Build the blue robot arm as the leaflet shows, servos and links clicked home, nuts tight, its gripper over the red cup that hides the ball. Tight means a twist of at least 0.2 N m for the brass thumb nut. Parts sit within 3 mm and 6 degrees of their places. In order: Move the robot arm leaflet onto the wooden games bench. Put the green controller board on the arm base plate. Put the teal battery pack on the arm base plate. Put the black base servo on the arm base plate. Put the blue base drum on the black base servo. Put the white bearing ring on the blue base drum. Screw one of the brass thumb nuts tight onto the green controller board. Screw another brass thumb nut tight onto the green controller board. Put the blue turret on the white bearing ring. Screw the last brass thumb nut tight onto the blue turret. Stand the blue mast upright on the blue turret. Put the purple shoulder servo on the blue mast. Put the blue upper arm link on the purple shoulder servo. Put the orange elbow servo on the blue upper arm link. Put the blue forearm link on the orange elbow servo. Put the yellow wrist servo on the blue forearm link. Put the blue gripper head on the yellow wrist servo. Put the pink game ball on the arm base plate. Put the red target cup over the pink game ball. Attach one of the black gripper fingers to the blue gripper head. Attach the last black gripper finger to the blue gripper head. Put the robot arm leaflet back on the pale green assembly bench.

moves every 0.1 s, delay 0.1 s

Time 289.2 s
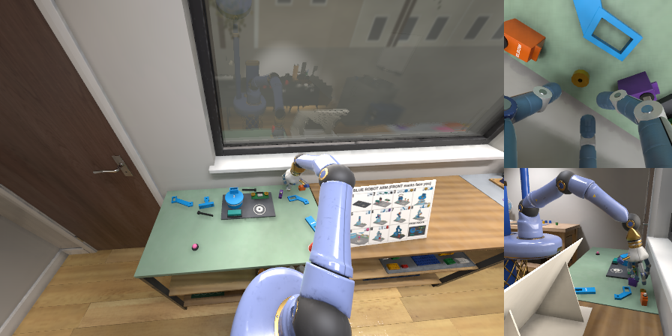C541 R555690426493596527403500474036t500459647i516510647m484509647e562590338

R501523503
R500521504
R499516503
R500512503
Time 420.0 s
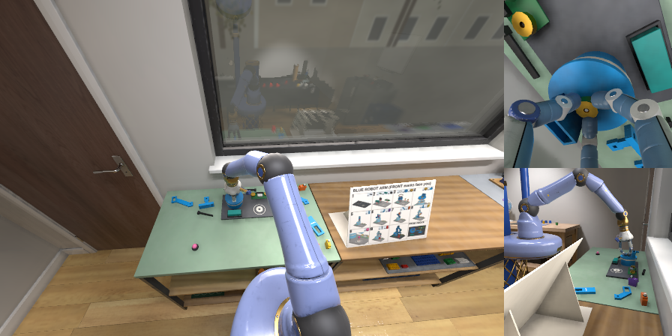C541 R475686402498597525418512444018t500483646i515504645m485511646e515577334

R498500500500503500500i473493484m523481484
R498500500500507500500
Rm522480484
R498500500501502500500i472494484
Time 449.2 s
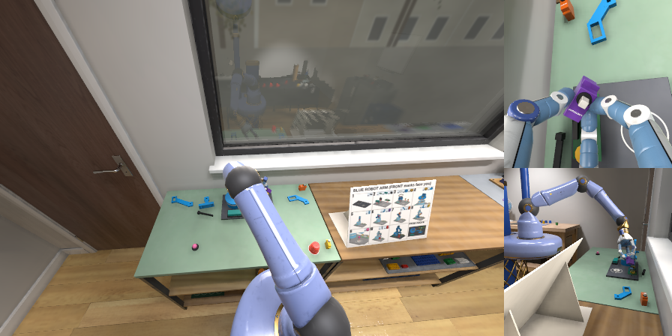C541 R515680406564570532474559423013t500475650i507506646m493506646e493583327

R472493484492463481500
R473493485495461483500
R474493485499461484500
R476493486503461484500
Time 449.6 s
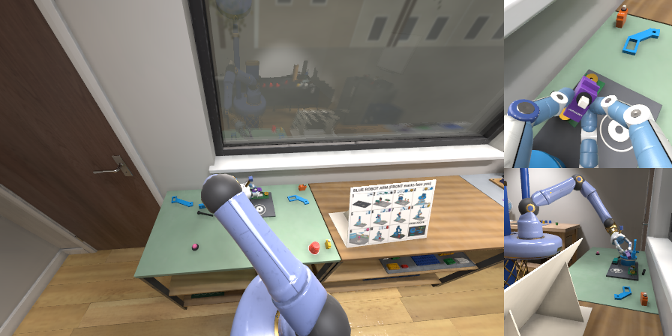C541 R503676400557557559536547420013t500475650i507506646m493506646e481578314

R478494486507462482500e468509461
R479495487511464480500e474516473
R479496489514467480500
R478497490516470480500
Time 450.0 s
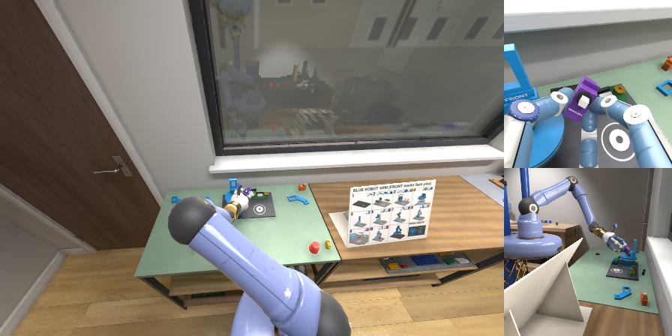C541 R492673395528538588584535458013t500475650i506506646m493506646e469580298

R479497492517475481500
R481497494517479482500
R484497497516484484500
R487497501514488488500
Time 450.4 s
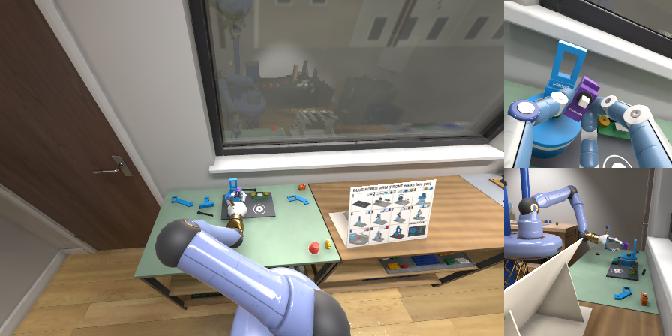C541 R482671391499512599599512500012t500475650i506506646m493506646e460595293

R492498508509494493500
R496499513
R499500509
hold
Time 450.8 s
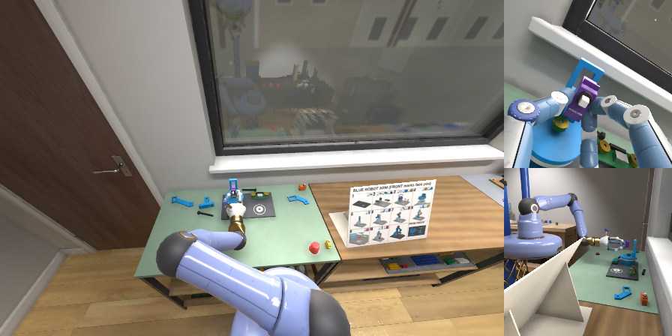C541 R478670394489500599599500511012t500475650i506506646m493506646e457604292

R500499500500499500500
hold
hold
R500500505502499500500
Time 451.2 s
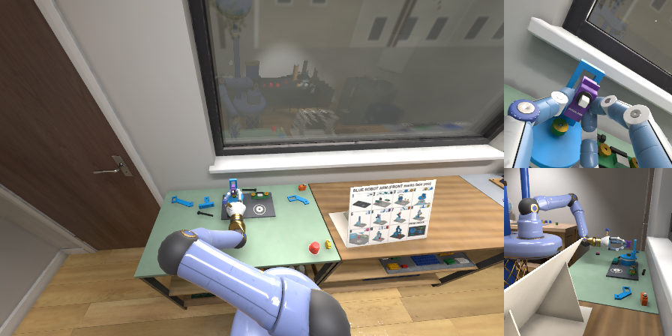C541 R478670395488500599599499512012t500475650i506506646m493506646e458605293

R500501510504497500500
R500501511503497500500
R500500508502498500500
R500500503502498500500
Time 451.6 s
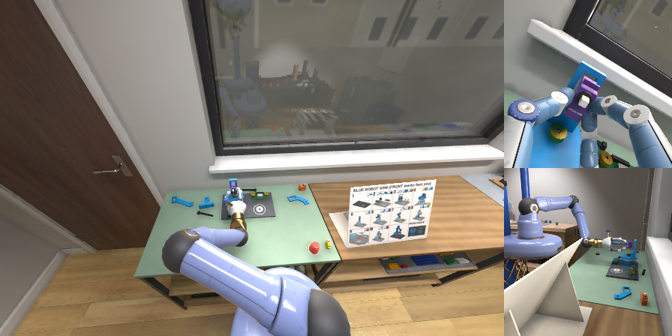C541 R477670398485496599599499515012t500475650i506506646m493506646e458608295

R500500501501499500500
hold
hold
hold
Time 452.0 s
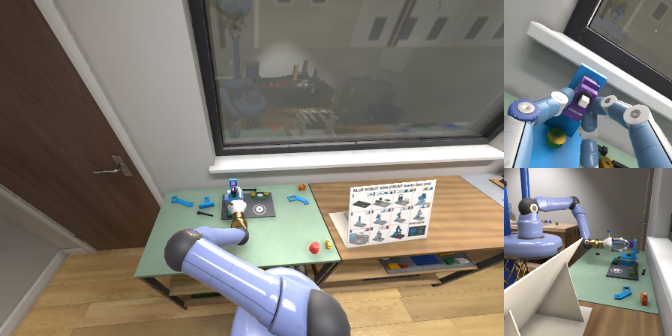C541 R477670399484495599599499516012t500475650i506506646m493506646e458610296

R500499500
R500499501
R500499502
R500499502
R500499502
R500500502
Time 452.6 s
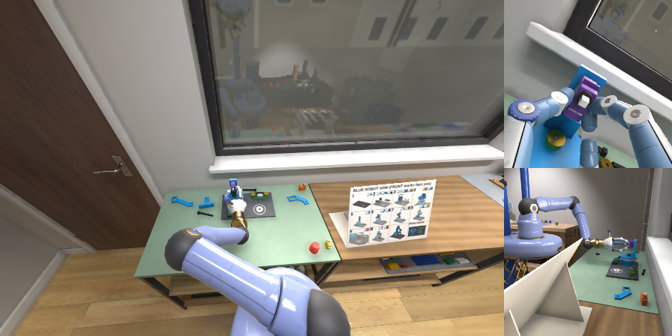C541 R477670400484495599599499516012t500475650i506506646m493506646e458610297

R500500502
R500500503
R500500504
R500499505
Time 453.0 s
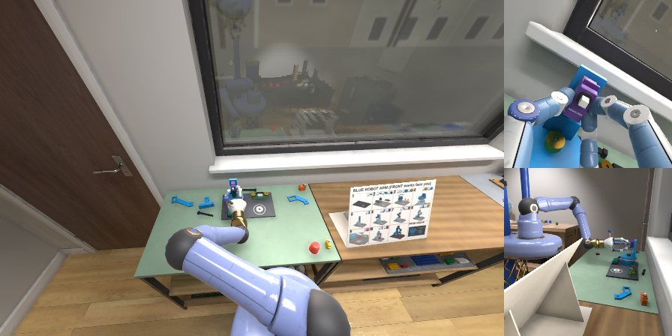C541 R477670401484495599599499516012t500475650i506506646m493505646e459610297

R500499499
hold
hold
hold
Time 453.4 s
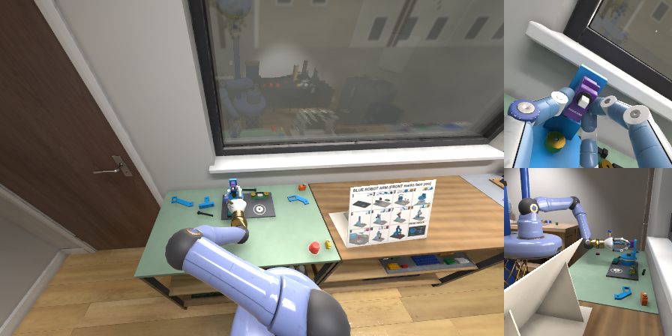C541 R477670401484495598599498516012t500475650i506506646m493505646e459610297

hold
hold
R500499501499500500500
R500499501498501499500
R500499501498501499500
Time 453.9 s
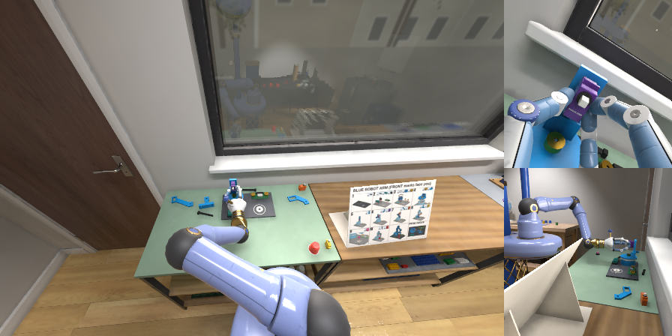C541 R477670401484496599599498516012t500475650i506506646m493505646e459610297

R500499503
R500499505
R500500505
R500500504
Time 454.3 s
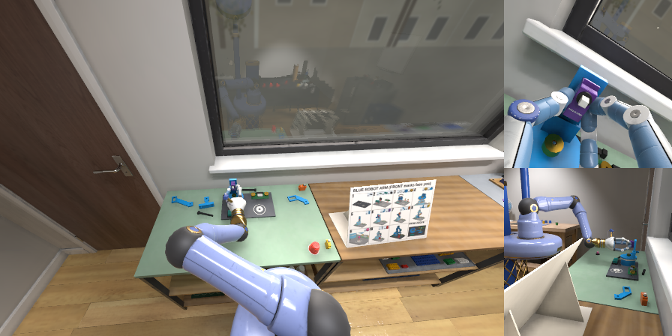C541 R477670402484497599599498515012t500475650i506506646m493505646e459608298

R500500504
R500499505
R500499505
R500499504
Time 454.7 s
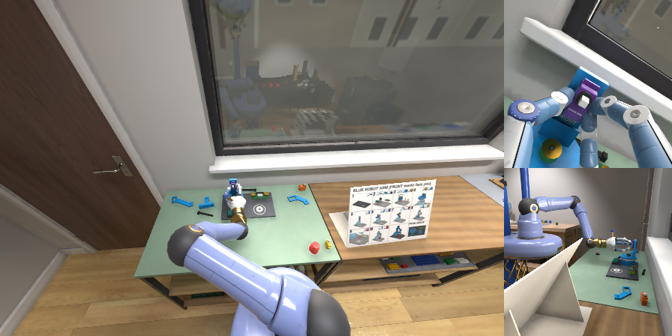C541 R477670404484497599599498516012t500475650i506506646m493505646e459609299

R500500502
hold
hold
Rt500501499i503501500m497501500
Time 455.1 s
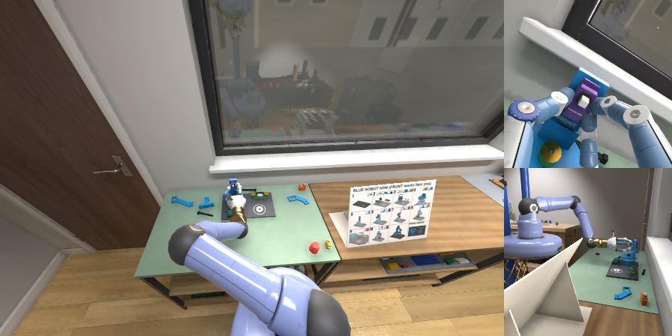C541 R477670405484497599599498516012t500475650i506506646m493505646e460609299

Rt500493498i505503500m495503500
Ri505503500m495503500
Rt500494498i506502500m494502500
Rt500494499i506502500m494503500
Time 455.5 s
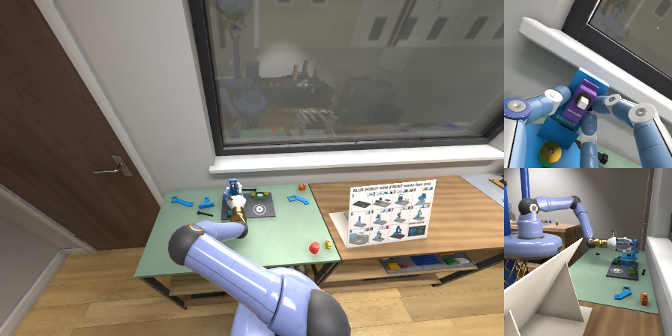C541 R477670405484497599599498516023t500469648i510508646m489508646e460609299

Rt500499500i506502501m496502501
Rt500502499i504501501
Rt500504499m499500501
hold
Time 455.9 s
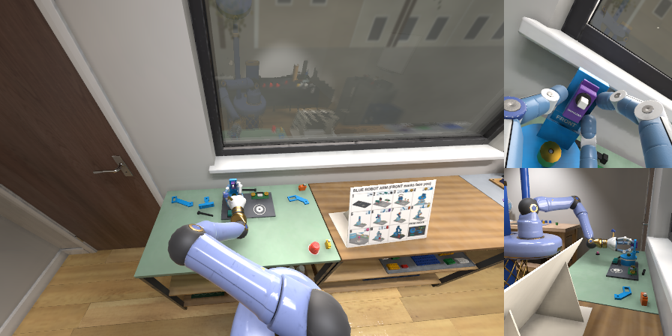C541 R477670405484497599599498516031t500467647i516510646m484510646e460609299

hold
R500499492t500501500
R500499484
R495497486
R490494492
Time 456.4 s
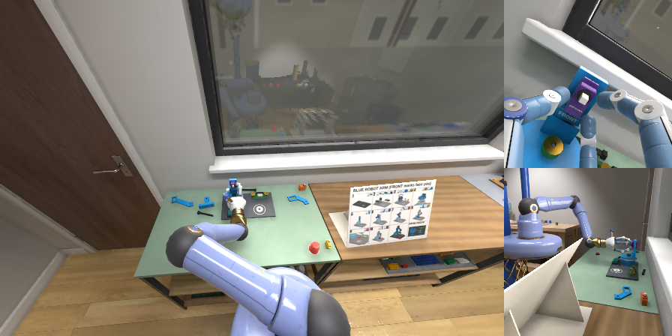C541 R477670402484497599599498516030t500469647i516510646m484510647e459608297

R488494497
R490495499
R495497500
hold
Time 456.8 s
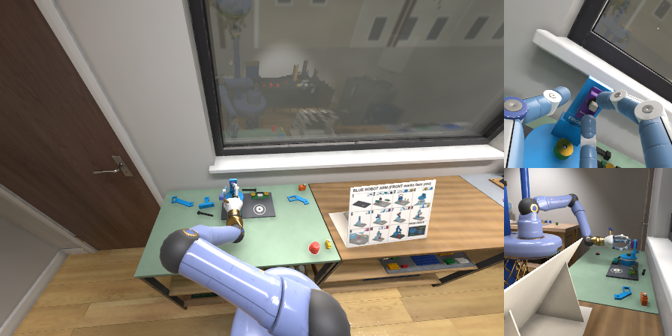C541 R472667400484497599599498515030t500469647i516510646m484510647e458605294

hold
hold
R500500501
R500500503
R500500505
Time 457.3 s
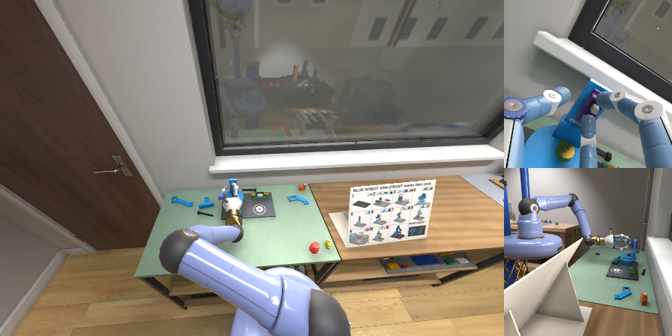C541 R472667400484497599599498516030t500469647i516510646m484510647e458605294

R500499505
R500499504499500500500
R500499502498500500500
R500499502498500500500
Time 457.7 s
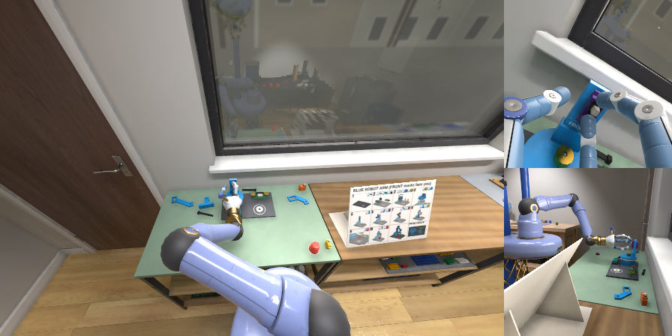C541 R472667402484498599599498516030t500469647i516510646m484510647e458605295

R500498502497500499500
R500499503m500499500
R500499504
R500499505
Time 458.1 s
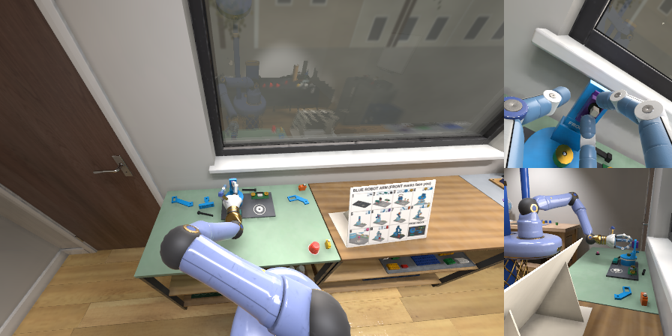C541 R472667403485501599599498515029t500469647i516510646m484509646e459603295

R500499500m499500501
Rm498501502
Rm497502502
R500500500
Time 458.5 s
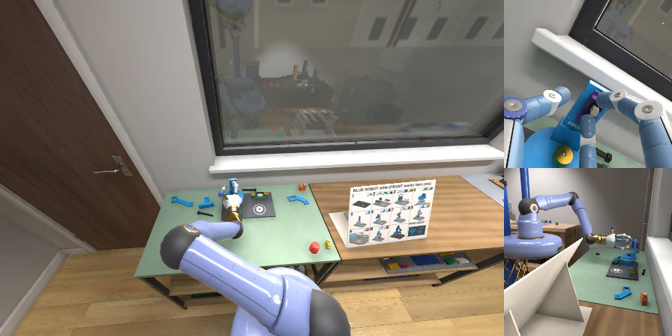C541 R472667402484501599599498516030t500469647i516510646m483510647e459602295

Rm497502502
Rm497503501
R500499494t500506499i496498500m505497499
R501499482
R501491476t500505500i496497500m506496499
R501479478t500504500i496497500m504497500
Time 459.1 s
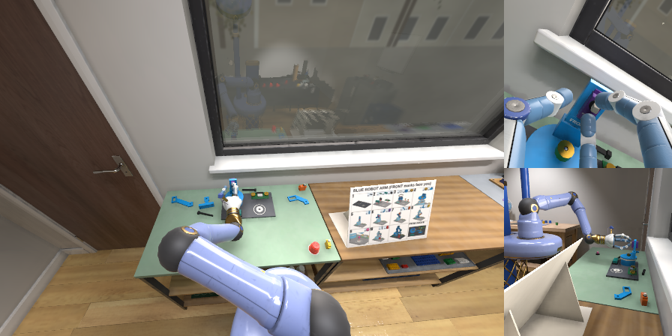C541 R472667399485501599599498516023t500474646i514509646m486508647e458602293

R501473485t500504500i496497500m504498500
R500473491t500505500i496498500m504498500
R500481496t500504500i496498500m505498500
R501491499t500504500i496498500m504497500
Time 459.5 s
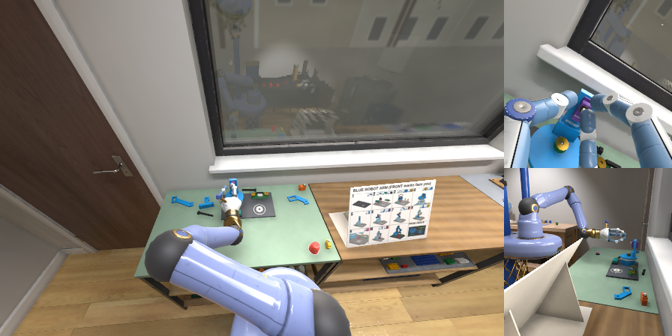C541 R472656391484502599599498516012t500479646i510505647m491505647e459591286

Rt500505500i496497500m504497500
Rt500505500i496498499
Rt500505500i496498499
Rt500505500
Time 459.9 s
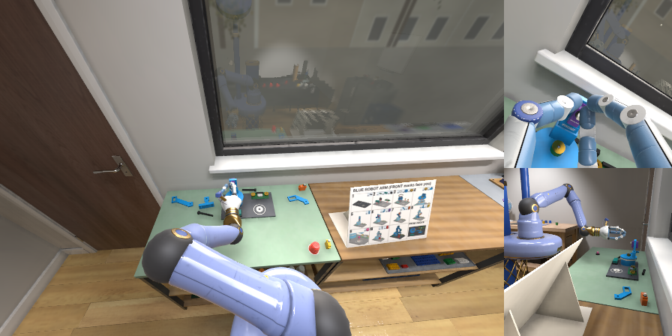C541 R472654391485501599599498515004t500485646i507503647m494503648e460589285

R501500501500500501500t500505500
R507501503500503503500t500505500
R517501506499508507500t500505500
R529502510498514512500t500506500i497499499
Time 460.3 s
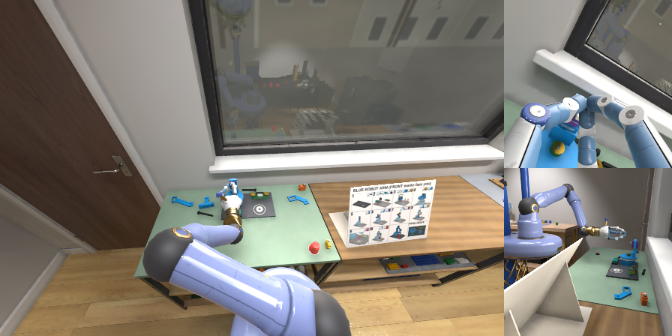C541 R474655392486501599599500514000t500490647i507503648m493503648e460589286

R541505511497521518500t500504498i494497497m507497497
R553510510497527523500t500507496i489494494m511494494e515489525
R560516506497531528500t500509495i487492492m513493492e519487530
R564523500497535533500t500510495i486492491m514492491e523486532
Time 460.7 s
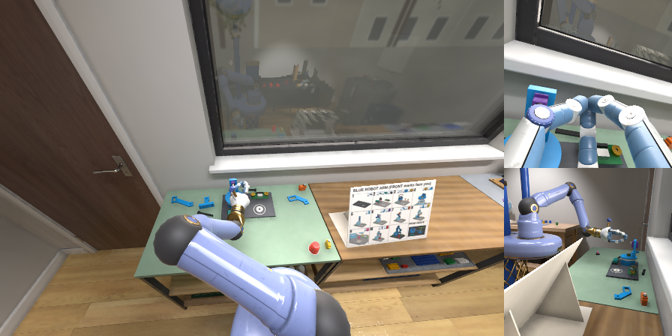C541 R492657396514505599596525485000t500492647i506503648m494503648e464586294

R562529491497539537500e527485532
R556535483498543542500e531483531
R543540478500544545500e535482531
R525542476502545547500
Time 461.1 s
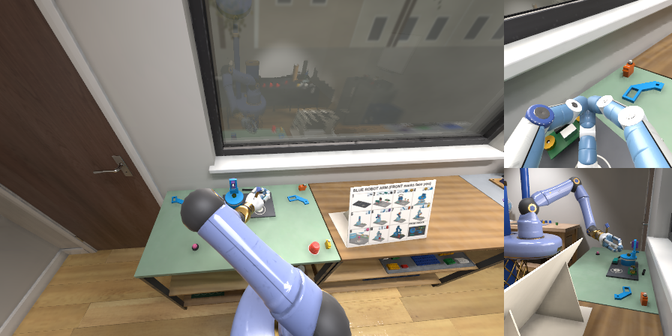C541 R519670393557529577547566441000t500493647i506503648m494503648e475580308

R508539478504546549500
R491532485506545550500
R477522495508544549500e544482519
R468510506509543547500e543483515
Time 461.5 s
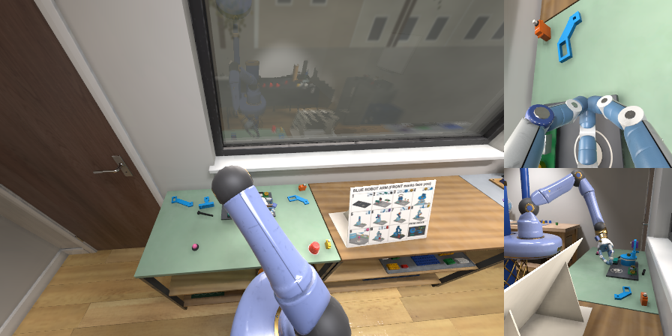C541 R524688383560570539453570446000t500493647i506503648m494503648e491573319

R465499517510540544500e542484511
R467489526511536540500e540486508
R473481530511532535500e536487506
R479477531510528530500e531489503
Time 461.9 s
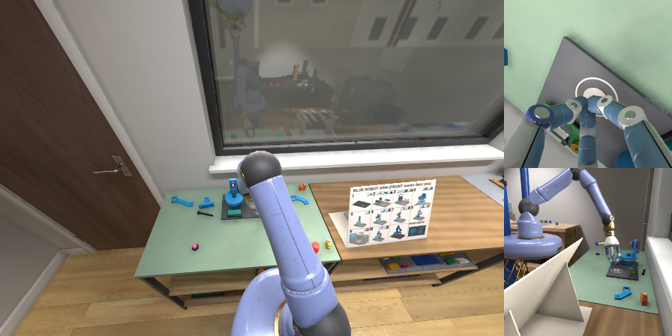C541 R509690388525593527403525500000t500493647i506503648m494503648e507567324

R485477528509522525500e526491501
R490481523507516518500
R495486515504510512500
R498493507502505506500
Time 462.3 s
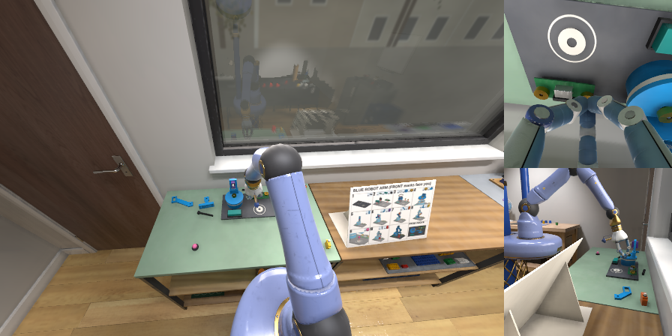C541 R502681400501594535407488535000t500493647i506503648m494503648e517563324

R500498502
hold
hold
hold
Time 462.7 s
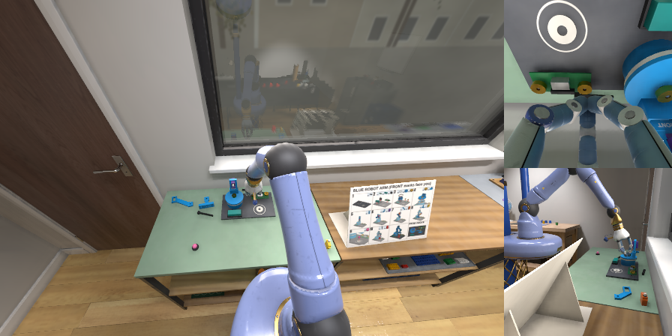C541 R501679402498593537409482539000t500493647i506503648m494503648e519563324

R500488499501500501500
R500475498
R500463498
R500463503
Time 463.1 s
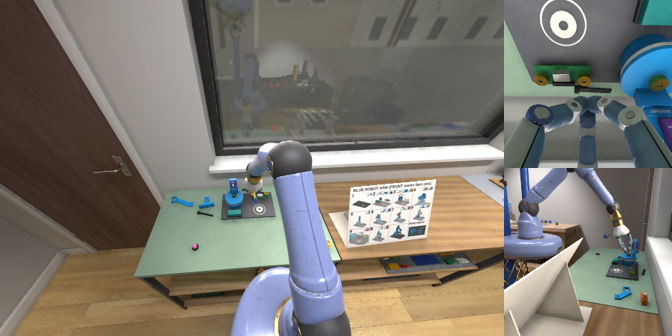C541 R501672402497593538410481538000t500493647i506503648m494503648e520560322

R498490517
R497523530
R497541534
R499542529
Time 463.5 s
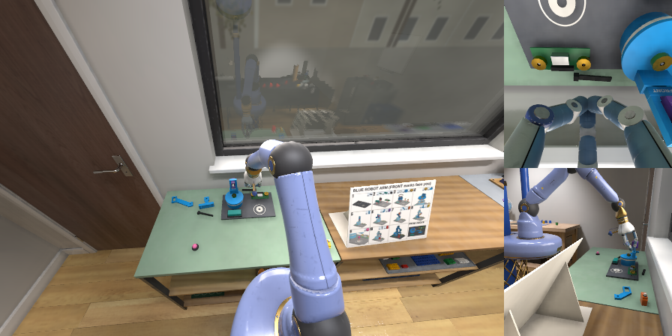C541 R500672410497593537410482538000t500493647i506503648m494503648e521561324

R499538523
R498534521
R499528519
R499523516
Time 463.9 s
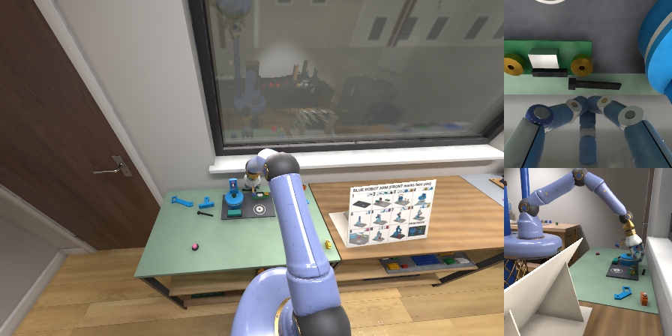C541 R499688420497593537410482539000t500493647i506503648m494503648e520577335

R499517513
R499511511
R499506506
R500502502
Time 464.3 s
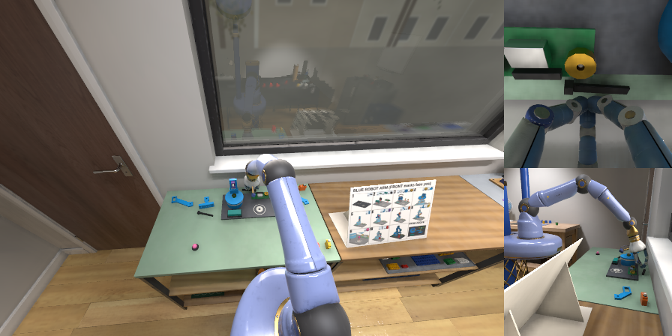C541 R499694426497593537409482538000t500493647i506503648m494503648e519587340

R500500500
hold
R500501501
R501507504
R502513506500501501500
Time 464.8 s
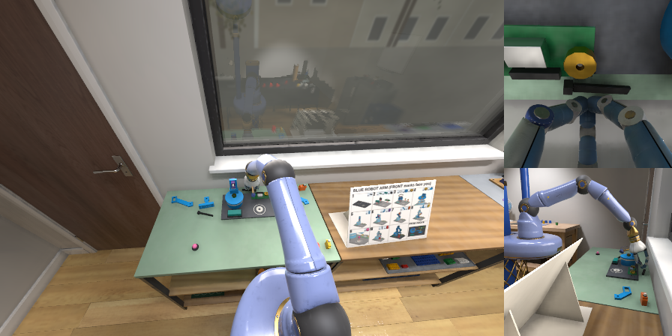C541 R499694426497593537409481538000t500493647i506503648m494503648e519588340

R502514505
R502511502
R501505501
Rt500509495
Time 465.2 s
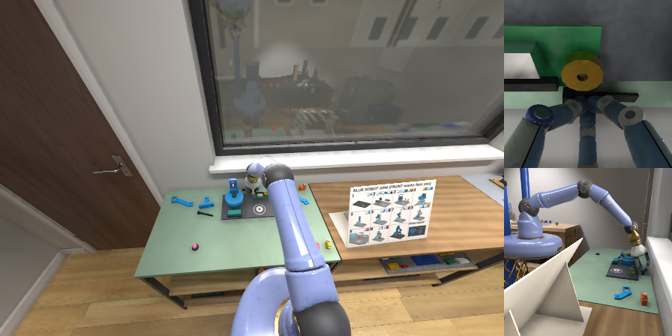C541 R500699428496593537410481539000t500493647i506503648m494503648e520593342

R500503500
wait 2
R500502500
R501500500
R504500500
R508500501
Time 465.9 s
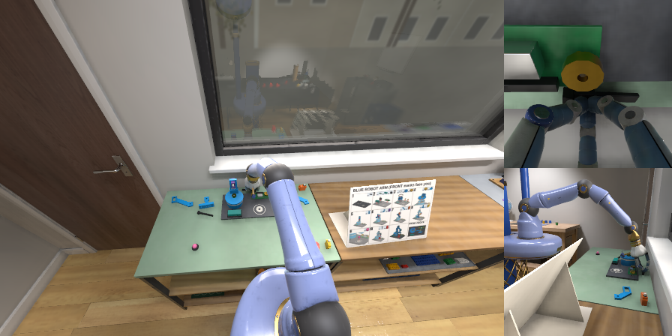C541 R500699428496593537410481539000t500493647i506503648m494503648e520593342

R511500501
R514501501
R517501501
R521500501
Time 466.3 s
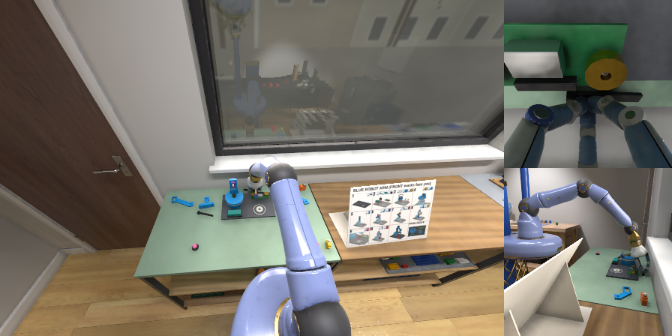C541 R504699429496593538410481539000t500493646i506503647m494503648e523592343

R522500501
R522500502t500508496i488493493m512493492
R523500502t500507496i489494493m511494493
R523500502t500506497i490494494m510495494
